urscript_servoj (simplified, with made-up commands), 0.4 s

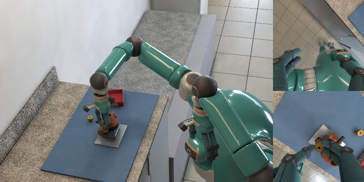R joints 101 91 -76 112 107 -91 131, 418 -328 1048, 1 0 -100, 6 -100 0, 15, tips 0 -17 145, 12 15 146, -12 16 146. L joints 139 75 -61 110 -36 115 -6, 248 178 1300, 1 0 -100, 0 -100 0, 92, tips 0 55 145, 12 -54 147, -12 -54 147. Torso joints 465. Base. Camera 763 991 2288, -28 -73 -62, -91 40 -6
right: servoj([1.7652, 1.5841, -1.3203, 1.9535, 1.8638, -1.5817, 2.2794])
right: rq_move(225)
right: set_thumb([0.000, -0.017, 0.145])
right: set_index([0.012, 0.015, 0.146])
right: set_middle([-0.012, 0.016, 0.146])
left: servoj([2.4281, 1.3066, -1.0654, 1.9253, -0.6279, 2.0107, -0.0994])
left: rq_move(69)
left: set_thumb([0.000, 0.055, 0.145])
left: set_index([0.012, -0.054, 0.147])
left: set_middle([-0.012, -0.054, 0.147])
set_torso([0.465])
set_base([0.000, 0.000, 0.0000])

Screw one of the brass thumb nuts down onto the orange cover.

right: servoj([1.7289, 1.5811, -1.2415, 1.9479, 1.8672, -1.6284, 1.5493])
right: rq_move(206)
right: set_thumb([0.000, -0.022, 0.145])
right: set_index([0.012, 0.020, 0.146])
right: set_middle([-0.012, 0.021, 0.146])
left: rq_move(68)
set_base([0.000, 0.000, 0.0002])
